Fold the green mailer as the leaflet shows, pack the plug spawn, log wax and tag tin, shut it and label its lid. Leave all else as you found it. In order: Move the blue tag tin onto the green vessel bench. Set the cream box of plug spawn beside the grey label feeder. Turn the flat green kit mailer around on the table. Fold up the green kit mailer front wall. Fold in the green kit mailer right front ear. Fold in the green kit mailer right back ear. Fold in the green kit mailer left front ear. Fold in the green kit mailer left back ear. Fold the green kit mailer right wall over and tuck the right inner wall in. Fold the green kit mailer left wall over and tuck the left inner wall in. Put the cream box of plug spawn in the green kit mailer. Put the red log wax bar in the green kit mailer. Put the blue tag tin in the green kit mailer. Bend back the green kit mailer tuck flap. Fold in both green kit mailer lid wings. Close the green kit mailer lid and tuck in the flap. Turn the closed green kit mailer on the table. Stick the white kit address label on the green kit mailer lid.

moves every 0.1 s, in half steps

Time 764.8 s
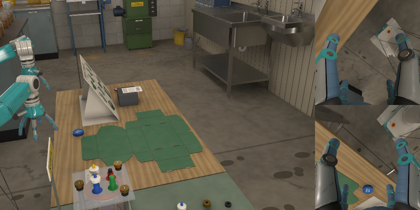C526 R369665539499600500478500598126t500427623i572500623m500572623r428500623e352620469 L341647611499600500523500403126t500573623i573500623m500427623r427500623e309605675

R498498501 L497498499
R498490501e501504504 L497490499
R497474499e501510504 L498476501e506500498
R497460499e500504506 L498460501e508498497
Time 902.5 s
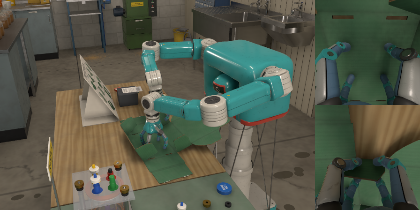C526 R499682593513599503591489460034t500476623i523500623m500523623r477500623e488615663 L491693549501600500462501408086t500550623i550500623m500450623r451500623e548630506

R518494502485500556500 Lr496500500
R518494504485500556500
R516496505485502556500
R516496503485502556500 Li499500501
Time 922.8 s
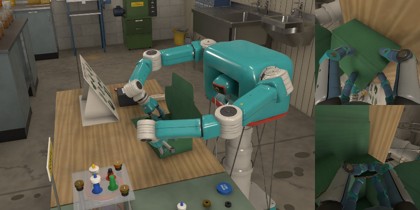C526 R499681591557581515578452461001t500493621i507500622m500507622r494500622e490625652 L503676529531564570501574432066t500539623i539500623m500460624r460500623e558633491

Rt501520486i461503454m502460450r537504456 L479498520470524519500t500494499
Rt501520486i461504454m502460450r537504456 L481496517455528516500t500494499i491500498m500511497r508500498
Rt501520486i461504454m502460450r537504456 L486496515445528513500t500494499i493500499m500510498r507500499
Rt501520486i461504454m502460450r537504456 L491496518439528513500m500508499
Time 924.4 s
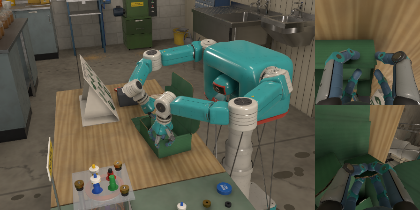C526 R499681591557581516579452461001t500493622i507500622m500507622r494500622e490625652 L499678530488596527461520410040t500527621i528500622m500474622r472500621e567621481

Rt501519486i460504454m502460450r537504457 Lt500497499i490500497m500508497r506500498
Rt501520486i460504454m502460450r537504457 L502500506499500496500t500499500i494500498m500504499r503500499
Rt501520486i460504454m502460450r537504457 L504500507494500496500t500505501i502500500m500495501r496500501
Rt501519487i460504454m502460450r537504457 L503500508492500494500t500509502i507500501m500490502r492500502
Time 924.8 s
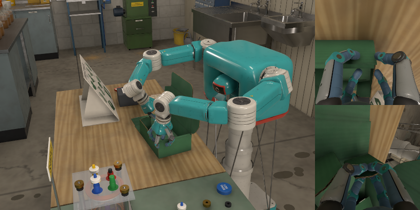C526 R498681591557581516579452461001t500493622i507500622m500507622r494500622e490625652 L498678530490596524462519410039t500528622i528500622m500475621r472500621e566620482

Rt501519487i460504454m502460450r537504457 L501502508494500494500t500509502i508500501m500488502r492500502
Rt501519487i460504454m502460450r537504457 L502504506494500494500i507500501m500489502r493500501
Rt501519487i460504454m502460450r537504457 L502502506492500494500t500502500i505500501m500492501
Rt502519487i460504454m502460450r537504457 L501502504492500494500r497500500
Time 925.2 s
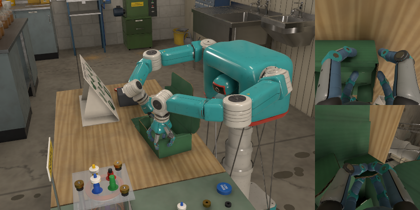C526 R498681591557581515579452461001t500493622i507500622m500507622r494500622e490625652 L498679532495598519462516409060t500536623i537500623m500463623r463500623e563619484

Rt502519487i460504454m502460450r537504457 L501502504494500494500t500502500i504500500m500494500r496500500
Rt502519486i460504453m502460450r537504457 L502502506494500496500i504500500
Rt502519486i460504453m502460450r537504457 L501504504497500497500t500502500
Rt502519486i460504453m502460450r537504457 L503512501514500504500m500499500
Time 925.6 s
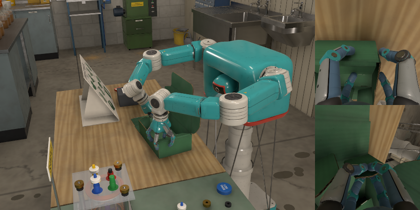C526 R498681591557581515579452461001t500493622i507500622m500507622r494500622e490625652 L498680532498599515463513408066t500537623i540500624m500458623r460500623e561619487

Rt502519487i460504454m502460450r537504457 L504520501531500510500t500495500m500503500r499500500
Rt502519487i460504453m502460450r537504457 L506524498537498515500m500512500
Rt502519487i460504453m502460450r537504457 L506524498535498515500t500495500m500500499
Rt502519487i460504453m502460450r537504457 L504516499521500512500t500493498i488500498m500509498r511500498
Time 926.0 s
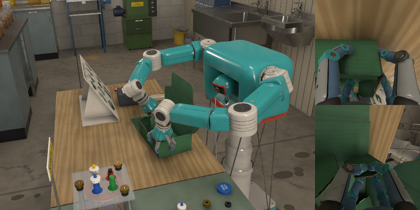C526 R498681591557581515579452461001t500493622i507500622m500507622r494500622e490625652 L499684532490593535462529412061t500535624i543500623m500460624r458500623e569627480

Rt502519487i460504453m502460450r537504457 L502510499505500509500t500479492i466500489m500527491r532500490
Rt502519487i460504453m502460450r537504457 L500508500496500508500t500468483i451500475m500545477r547500476
Rt502519487i460504453m502460450r537504457 L500506500496500508500t500468482i449500470m500544475r543500475
Rt502519487i460504453m502460450r537504457 L499502504497500510500t500479487i459500477m500528483r529500482
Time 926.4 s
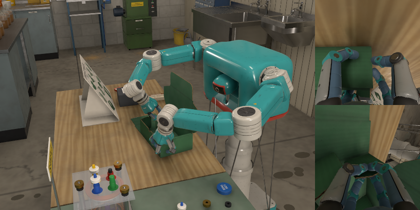C526 R498681592557581517579452461001t500493622i508500622m500507622r494500622e490625652 L499687530485591538460529413012t500513615i529500620m500488613r485500615e571628478

Rt502519487i460504453m502460450r537504457 L501500508497500510500t500496499i471500487m500508498r512500495
Rt502519487i460504453m502460450r537504457 Lt500507505i483500495m500496504r499500502
Rt502519487i460504453m502460450r537504457 Lt500513508i495500501m500489507r490500506
Rt502519487i460504453m502460450r537504457 Lt500515507i502500502m500483507r484500507
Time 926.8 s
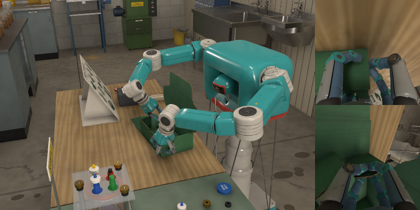C526 R498681592557581517579453461001t500493622i508500622m500507622r494500622e490625652 L499687529482592535459525413010t500512615i523500619m500489615r489500615e572628478

Rt502519487i460504453m502460450r537504457 Lt500515507i508500505m500482508r481500508
Rt502519487i460504453m502460450r537504457 Lt500510504i509500505m500488505r483500506
Rt502519487i460504453m502460450r537504457 Li506500504r487500504
Rt502519487i460504453m502460450r537504458 Li503500502r496500501
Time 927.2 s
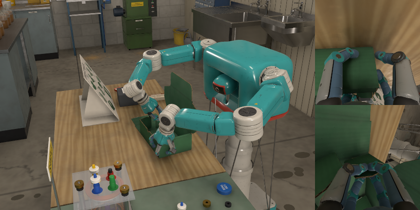C526 R498681592557581516579452461001t500493622i508500622m500507622r494500622e490625652 L498687531481591536458526413045t500529623i532500624m500470623r468500624e572628478

Rt502519487i460504453m502460450r537504458 Li500500501r502500500
Rt502519487i460504453m502460450r537504458 Lr504500499
Rt502519487i460504453m502460450r537504458 Li497500500m500501499
Rt502519487i460504453m502460450r537504458 Lt500498500i496500499r503500499
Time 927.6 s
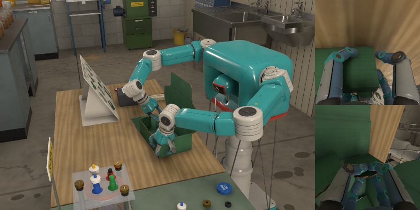C526 R498681592557581516579452461001t500493622i508500622m500507622r494500622e490625652 L498687531481591536458526413046t500530623i534500625m500470623r470500623e572628478

Rt502519487i460504453m502460450r537504458 L501498502489492493500t500495500r506500500
Rt502519487i460504453m502460451r537504458 L501498502473484482500t500495500
Rt502519487i460504453m502460451r537504458 L501496502461478473500t500498499i494500498m500502499r503500499
Rt502519487i460504453m502460451r537504458 L502494499459476472500t500485493i472500488m500524490r521500490
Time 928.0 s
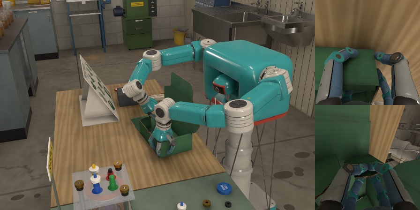C526 R498681591557581516579452461001t500493622i508500622m500507622r494500622e490625652 L499687530490598519469515406043t500526623i533500624m500470623r473500624e565624483

Rt502519487i460504452m502460450r537504458 L502494499465476478500t500473484i457500473m500539476r536500476
Rt502519487i460504452m502460450r537504458 L503494501476474485500t500469479i453500465m500543468r542500467
Rt502519487i460504452m503461450r537504458 L504494505486474490500t500479486i462500471m500527481r536500472
Rt502519488i460504453m503461451r537504458 L503494509492474494500t500486489i467500474m500524482r530500476
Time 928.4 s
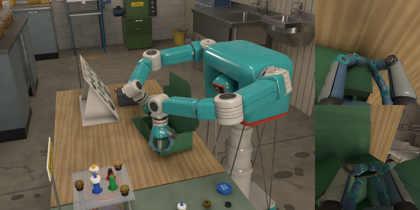C526 R498681592557581517579452461001t500493622i508500622m500507622r494500622e490625652 L499687528502600497491497400007t500507614i513500617m500486617r489500616e558620490

Rt502518488i460504453m502460449r537504458 L505496513495478498500t500489491i471500476m500527480r527500478
Rt502518487i460504452m502460448r537504457 L505496515498482501500t500491493i473500478m500528478r524500480
Rt502518487i460504453m502460448r537504458 L505494513503490501500m500529477
Rt502518487i460504452m502460448r537504457 L502494512505496502500
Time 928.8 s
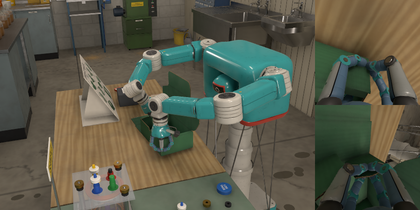C526 R498681593557581517579452462001t500493622i508500622m500507622r494500622e490625652 L500687528502600496502496400006t500505613i511500617m500485618r491500615e557620490

Rt502518487i460504452m502460449r537504457 L503494514507500502500
Rt502518487i460504452m503460450r537504457 L503494514508500504500t500493494m500529476r522500481
Rt502518487i460504452m502460449r537504457 L503494514510500503500
Rt502518487i460504452m503460449r537504457 L503494514510500503500
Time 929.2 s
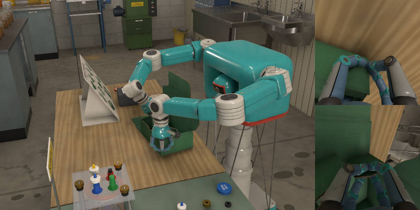C526 R498681592557581517579452462001t500493622i508500622m500507622r494500622e490625652 L500687528501600500503500400006t500504613i511500617m500485618r492500615e559620489

Rt502518487i460504452m502460449r537504458 L501492515508500504500i475500479
Rt502518487i460504452m503460449r537504457 L501492515508500504500t500494495
Rt502518487i460504452m503460449r537504458 L502492512510500505500
Rt502518487i460504452m503460449r537505457 L502494512510500505500
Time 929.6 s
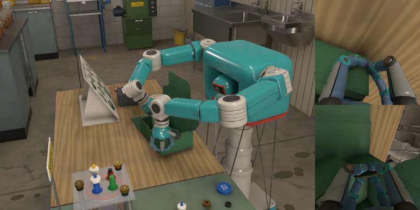C526 R498681592557581517579452462001t500493622i508500622m500507622r494500622e490625652 L500687527498600504504504400005t500504612i511500616m500485618r492500615e560621487

Rt502518487i460504452m503460449r537505457 Lm500530475
Rt502518487i460504452m503460450r537505458 L501494515505500502500
Rt502518487i460504452m503460450r537505458
Rt502518487i460504452m503460450r537505458
Rt502518488i460504452m503460450r537505458 Lt500495496
Rt502518488i460504452m503460450r537505458
Rt502518487i460504452m503460450r537505458
Rt502518487i460504452m503460450r537505458
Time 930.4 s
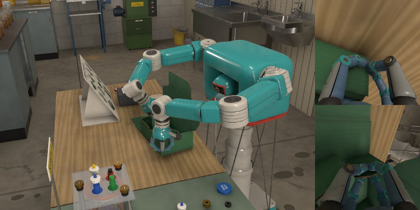C526 R498681592557581517579453462001t500493622i508500622m500507622r494500622e490625652 L500687527498600505504506400005t500504612i511500616m500485618r492500615e561621486

Rt502518487i460504452m503460450r537505458
Rt502518487i460504452m503460450r537505458
Rt502518487i460504452m503460450r537505458
Rt502518487i460504452m503460450r537505458 Li476499480m500529476r522499482
Rt502518487i460504452m503460450r537505458 Lt500498499i487500492m500516491r512500493
Rt502518488i460504452m503460450r537505458 Lt500501500i499500500m500501500r501500500
Rt502518487i460504452m503460450r537505458 Lt500502500i501500500m500499500r499500500
Rt502518488i460504452m503460451r537505458 Lt500502500i502500500m500498500r498500500
Rt502518488i460504452m503461451r537505458 Li502500500
Rt502518487i460504451m503461452r537505458
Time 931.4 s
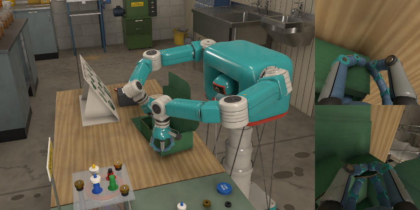C526 R498681592557581517579452462001t500493622i508500622m500507622r494500622e490625652 L500687528498600506504506400011t500506613i513500617m500482619r488500617e561621486

Rt502518487i460504452m503461452r537505458 L500476513500504500500m500501499
Rt502518487i460504451m503461452r537505458 L500448513497510499500m500502499
Rt502518487i460504451m503460448r537505458 L500428513495514498500i499500499r502500498
Rt500528474i460500456m500462457r538500457 L500422513495516498500t500502502i502500502m500499501r498500501
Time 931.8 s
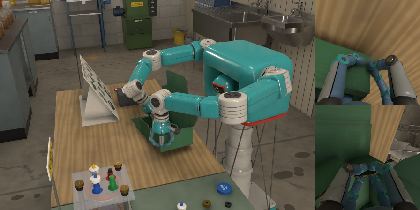C526 R498681592557581516579452462001t500492622i508500623m500507622r493500622e490625652 L500679528499600503498503400012t500507613i515500618m500481620r487500617e560617487

L508436516496518499500t500516510i500500505m500493504r489500506
L520456521497518499500i497500505m500493503
L528474520500518500500i493500502
L528486520500514500500t500497499i490500495m500512496r508500497
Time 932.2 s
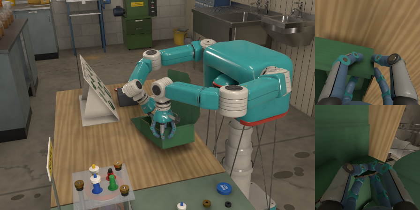C526 R498681592557581515579452462000t500493621i508500623m500506622r493500622e490625652 L503670530500600500485500401035t500521623i520500625m500473623r476500623e561612487

L526494521500512500500t500480489i471500479m500531483r529500483
L524496521503512501500t500470479i459500462m500544468r542500468
L523496524503512501500t500472479i457500458m500538469r542500464
L524496528503512501500t500476482i461500464m500528477r541500466
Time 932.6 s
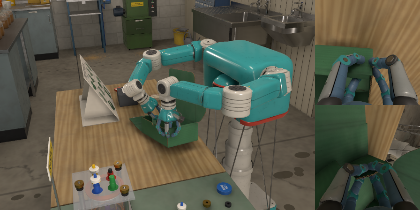C526 R498681592557581516579452462000t500494621i509500623m500506622r493500622e489625653 L507670531500600499479499402010t500512619i516500621m500489617r480500621e563611485

L526498533504514499500i464500467m500529476
Ri458500454r539500456 L525498536506516498500t500480484i466500470m500531474r537500468
L523498536506516500500t500486488i463500467r529500473
L524498538505516502500i463500466r527500475
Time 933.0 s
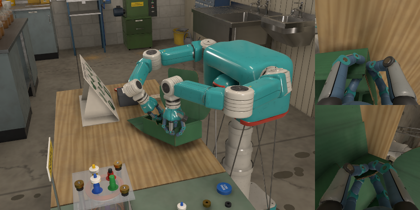C526 R498681594557580518580452463000t500494621i510500624m500505621r493500623e489625653 L513670533501600498470498404000t500504614i516500621m500491617r492500617e564611484

L517498537505512502500t500488490
L507496533
hold
hold
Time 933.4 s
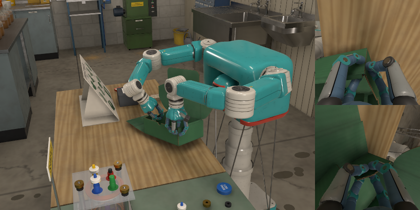C526 R498681594556580518580452464000t500494621i511500624m500505621r493500623e489625653 L515671534501600497467498406000t500503614i515500621m500491617r492500617e565611483

hold
hold
hold
hold
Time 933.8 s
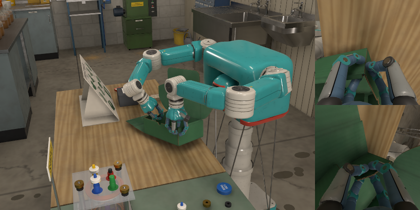C526 R498681594556581518580452464000t500494621i511500624m500505621r493500623e489625653 L515671534501600498467498406000t500503614i515500621m500491617r492500617e565611483

hold
hold
hold
hold
hold
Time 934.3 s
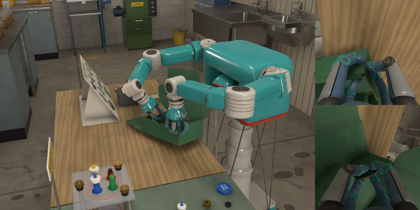C526 R498681594556581518580452464000t500494621i511500624m500505621r493500623e489625653 L515671534501600498467498406000t500503614i515500621m500491617r492500617e565611483

hold
hold
hold
L488502519507496502500
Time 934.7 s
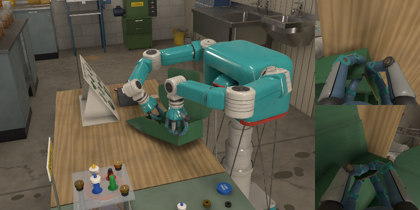C526 R498681594556581518580452464000t500494620i510500624m500505621r493500623e489625653 L515671534501600498467498406000t500503614i515500621m500491617r492500617e565611483

L478510510507488502500
L474514505507486502500
L473514503508484504500m500527475r526500476
L475514500508484504500
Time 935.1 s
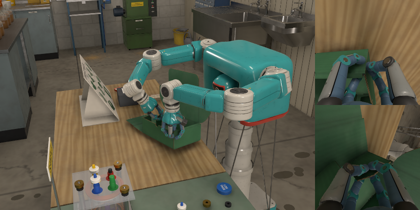C526 R498681593557581518580452463000t500494620i510500623m500506621r493500623e490625652 L511674532501600499474500403000t500503614i515500621m500490618r493500616e564613484

L475514500505484502500e492506507
L473512501505482502500
L472510503505482502500m500529474r525500477
L473514503503484503500
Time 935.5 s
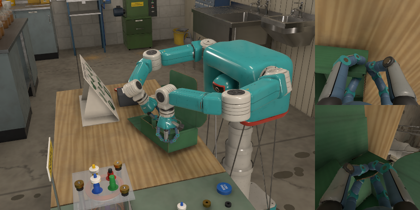C526 R498681592556581517579453462000t500494621i510500623m500506621r493500623e490625652 L505678530500600502487502401002t500503614i514500621m500488618r493500616e562615485

L472514503503482503500
L472512503503482503500
L476510504503484503500
L485506505503488501500i467500468
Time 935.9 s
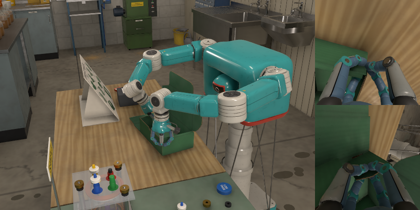C526 R498682592557581517579453461000t500494621i509500623m500506622r493500623e490625651 L499681528499600503497503400004t500503614i510500619m500485619r495500615e560617488

Li470500471m500533472r523500479
Ri459500456 Li471500472m500533471
hold
Li471500473
Lm500534470
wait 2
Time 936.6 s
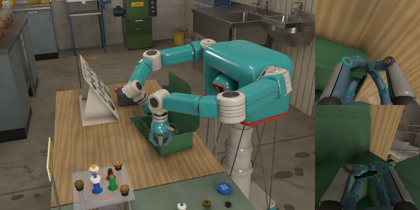C526 R498682592557580517579453461000t500494621i509500623m500506622r493500623e490625651 L499682528499600503500503400005t500503614i508500618m500485619r494500616e559618488

Lt500494495i484500488m500520487r513500490
Lt500499500i499500500m500501500r501500500
Lt500501500i501500500m500499500r499500500
Lt500503500i503500500m500497500r498500500
Lt500504500i503500500m500496500r498500499
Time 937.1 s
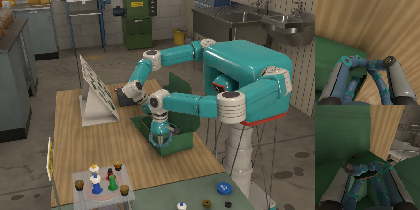C526 R498682592557580517579453461000t500494621i509500623m500506622r493500623e490625651 L499682528499600503500503400010t500506614i511500619m500482620r491500617e559618488

Lt500509503i509500501m500493501r493500501
Lt500513506i514500503m500491502r489500504
Lt500514507i516500504m500490503r488500505
Lt500511505i515500504m500491503r490500504
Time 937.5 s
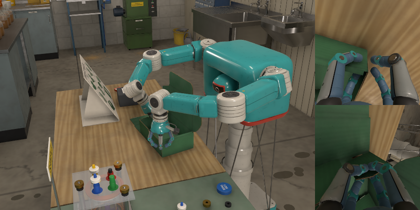C526 R498682592557581517579453461000t500494621i509500623m500506622r493500623e490625651 L499682529499600503500503400034t500519621i524500622m500472622r480500621e559618488

R502496495 Lt500508503i512500503m500493503r493500503
Li509500503m500495502r495500502
Lt500503501i505500501
Li502500501m500499500
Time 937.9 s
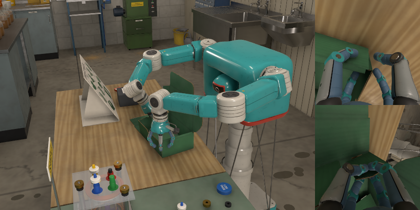C526 R498681592556581516579453461000t500494620i509500623m500506622r493500622e490625651 L499682529499600503500503400046t500525623i533500624m500466624r475500623e559618488

Li499500500m500501500
Li497500500m500502499
L503500503499502503500t500498500i493500499r502500500
L508504504496504506500i492500499m500503499
L512508504492504509500t500498500i492500499
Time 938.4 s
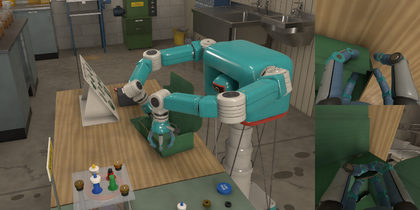C526 R498681592556581516579453461000t500494620i509500623m500506622r493500622e490625651 L499682529497600502498502400044t500524623i530500624m500467624r475500623e560618488

Ri460500457m499462457 L512510504491504510500t500501500i495500499
L510512505491504511500t500495498i491500497m500510497r509500497
L510512503491500516500i492500497m500510497
L509512501488496521500t500494498m500509497r508500497
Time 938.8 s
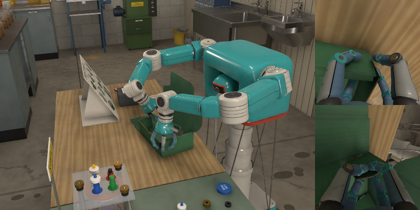C526 R498681592556581516579453461000t500494620i509500623m500506622r493500622e490625651 L501684530488599495496495400035t500521622i524500622m500473622r479500622e561618486

L507514502487494524500t500496499i493500498m500508498r508500497
L505514502489494525500t500496499i492500498m500508498r509500497
L506512504491496522500t500496499i491500497m500508498r510500496
L506510504494498515500t500496499i490500497m500508498r511500496
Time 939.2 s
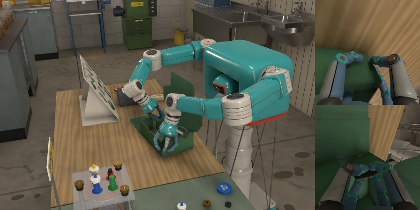C526 R498681592556581516579453461000t500494620i509500623m500506622r493500622e490625651 L502687529472595486501486401023t500516620i520500621m500480620r482500621e563618484

L501508504498498507500t500495499i490500497m500508498r512500495
Lt500495498i489500496m500508497r513500494
Rm499462456 Lt500495498i488500495m500508497r515500493
L500504506t500495498i486500495m500509497r516500493
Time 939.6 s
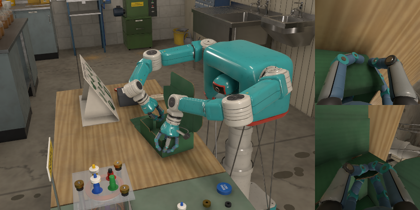C526 R498681592556581516579453461000t500494620i509500623m500506622r493500622e490625651 L502687529470594485502485401012t500510619i518500620m500485619r484500621e563619484

L502506506t500495498i485500494m500509496r518500492
Li484500493m500508496r519500491
L500506506t500495498i483500492m500508496r520500489
L500508506t500495497i482500491m500509495r521500488
L503512508t500495497i481500490m500510495r522500487
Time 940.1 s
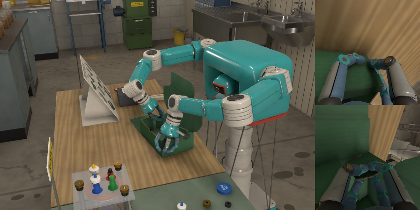C526 R498681592556581516579453461000t500494620i509500623m500506622r493500622e490625651 L502688529470594484502484401007t500508618i516500620m500488618r485500621e564619484

L501516508t500494496i481500489m500511493r523500486
L501522508t500493496i480500489m500513493
L503526508t500493496i479500488m500514492r524500485
L503528508t500493496i479500488m500515492
